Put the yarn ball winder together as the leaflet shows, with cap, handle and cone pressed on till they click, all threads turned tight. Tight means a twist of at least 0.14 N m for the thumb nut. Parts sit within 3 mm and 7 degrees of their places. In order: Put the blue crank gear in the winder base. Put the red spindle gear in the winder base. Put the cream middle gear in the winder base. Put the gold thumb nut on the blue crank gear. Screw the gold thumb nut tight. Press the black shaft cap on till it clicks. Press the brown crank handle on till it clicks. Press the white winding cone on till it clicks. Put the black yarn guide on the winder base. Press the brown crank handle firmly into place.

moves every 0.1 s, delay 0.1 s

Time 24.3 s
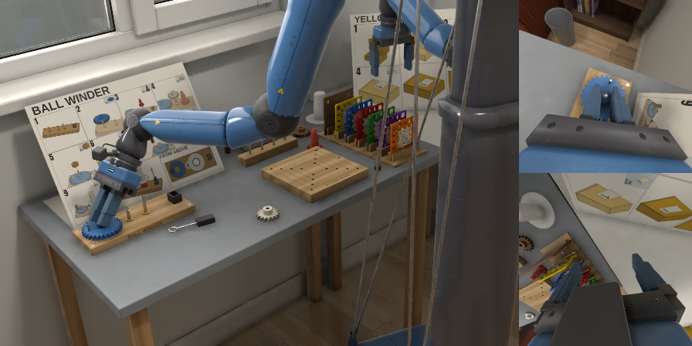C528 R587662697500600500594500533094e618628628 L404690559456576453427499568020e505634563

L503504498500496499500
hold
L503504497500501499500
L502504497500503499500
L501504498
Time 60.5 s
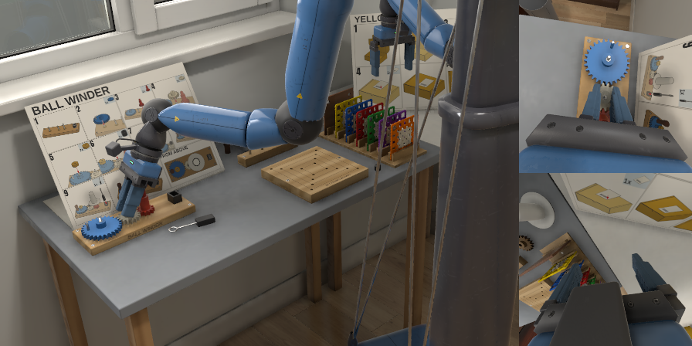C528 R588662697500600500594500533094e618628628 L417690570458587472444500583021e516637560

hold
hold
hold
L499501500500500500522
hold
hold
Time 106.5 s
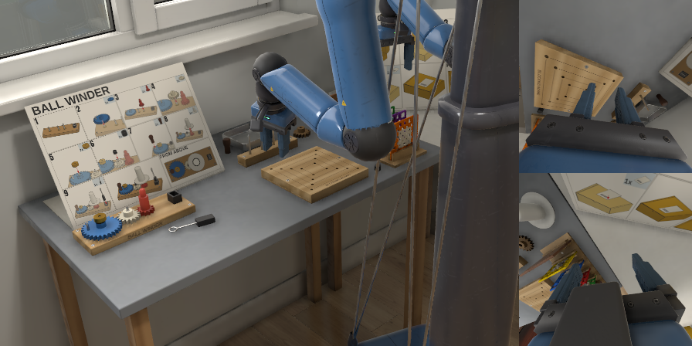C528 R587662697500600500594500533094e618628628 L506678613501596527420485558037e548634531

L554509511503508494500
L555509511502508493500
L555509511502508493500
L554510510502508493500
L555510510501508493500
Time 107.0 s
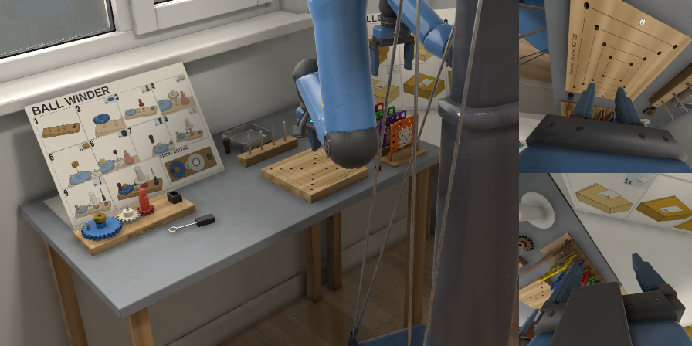C528 R587662697500600500594500533094e618628628 L536683618515594530427490568037e537633522

L553509510500508493500
L548509509500507493500
L538509506499505494500
L526509504499504496500
L514507503
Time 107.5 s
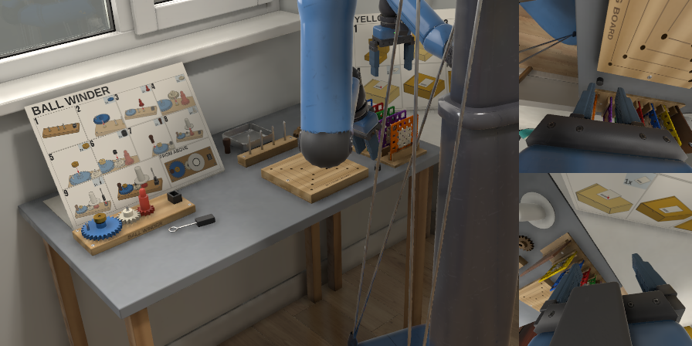C528 R587662697500600500594500533094e618628628 L563688622529592527436498577037e527635529

L506503502
L501500500500500499500
hold
hold
L502505502
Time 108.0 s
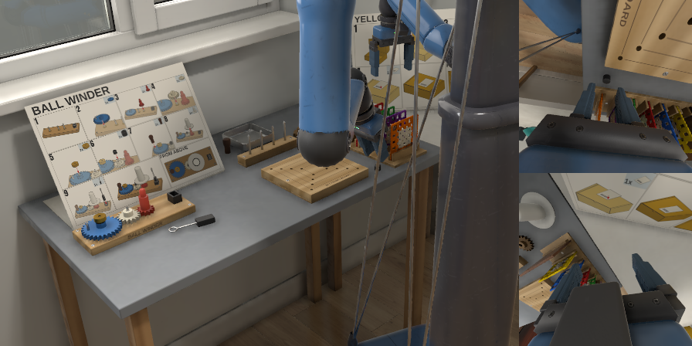C528 R587662697500600500594500533094e618628628 L566690623531591526437500578037e527635530

L504511504
L505514505
L506515506
L505513504
L503509502
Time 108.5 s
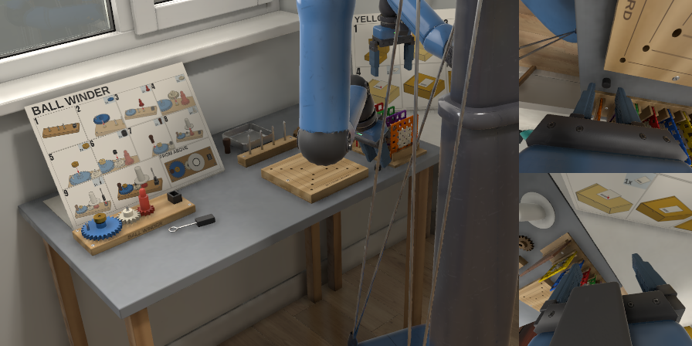C528 R587662697500600500594500533094e618628628 L568696625531591526437500578037e527636533

L501504501
hold
L500500500
hold
L500500500500499500463
hold
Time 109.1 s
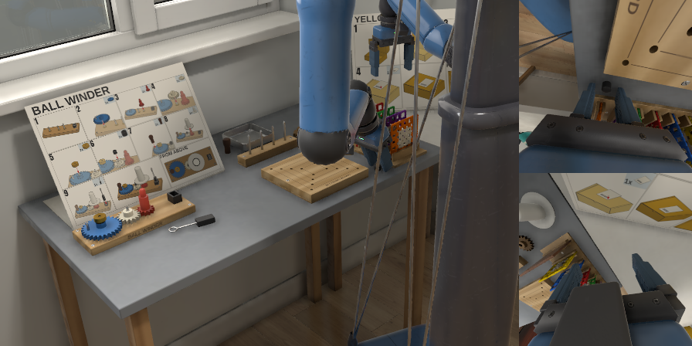C528 R587662697500600500594500533094e618628628 L569698626531591526437500578037e527636534

hold
hold
hold
hold
L499498499
L495492496
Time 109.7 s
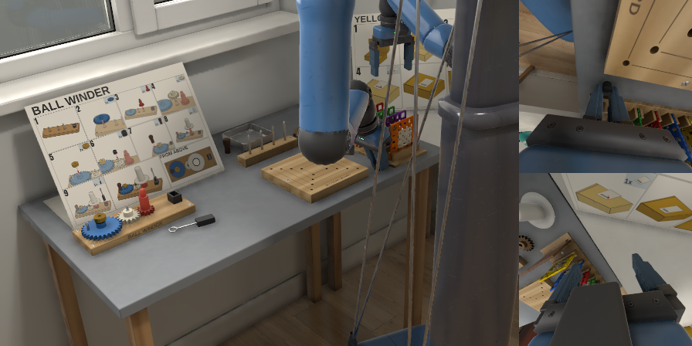C528 R587662697500600500594500533094e618628628 L569698626531591526437500577015e527636534

L490485492500499500500
L482478488499493500500
L474473485499486500500
L464473487499480501500
L456476491499476501500
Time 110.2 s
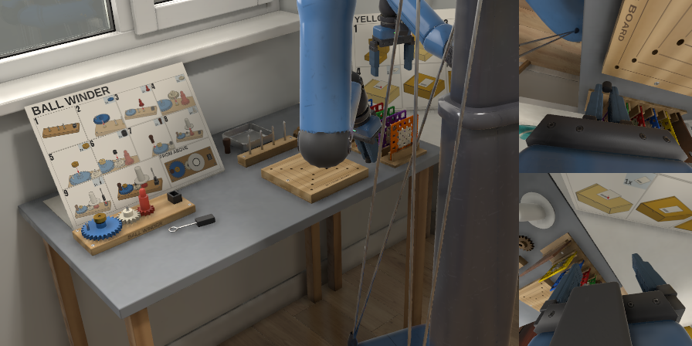C528 R587662697500600500594500533094e618628628 L561689621528592528429500570015e527634526

L451479494499474501500
L450481496499473501500
L450482496499473501500
L449482495499473501500
L448481495499473501500
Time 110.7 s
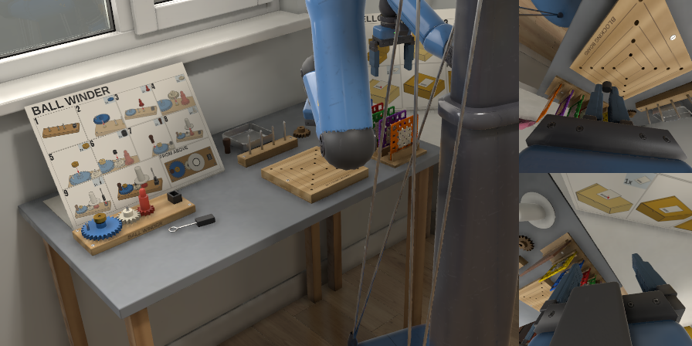C528 R587662697500600500594500533094e618628628 L535677618512592537404501529015e538631517

L448481495499474501500
L448481495499474501500
L448481495499473500500
L448481495499473500500
L449482494499473501500
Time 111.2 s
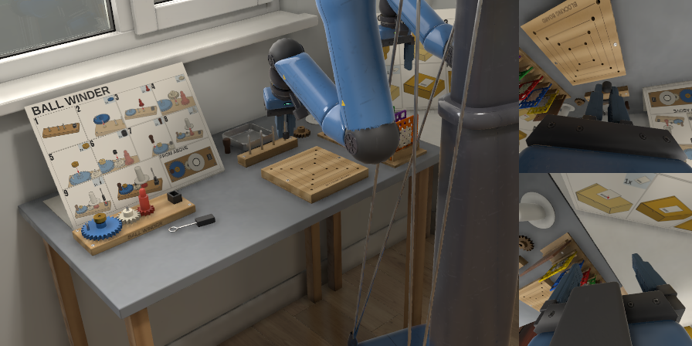C528 R587662697500600500594500533094e618628628 L507666615493593537402501479015e549633527

L448483492499473501500
L448486489499473501500
L449494483500474501500
L451502477500475501500
L454507472499476501500
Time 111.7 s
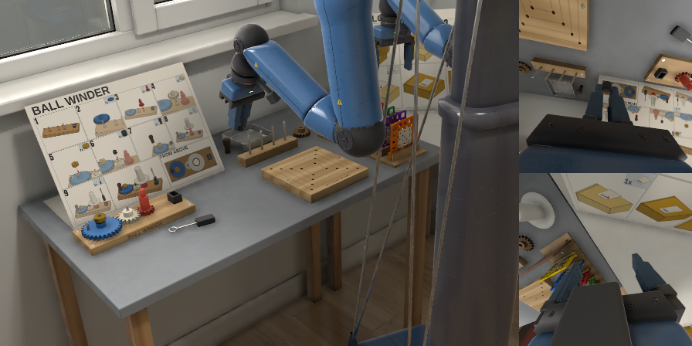C528 R587662697500600500594500533094e618628628 L479659610476593528424500435015e545637543

L456509469499476501500
L457511467500476501500
L458512467500476502500
L458512467500477502500
L458511467500477502500
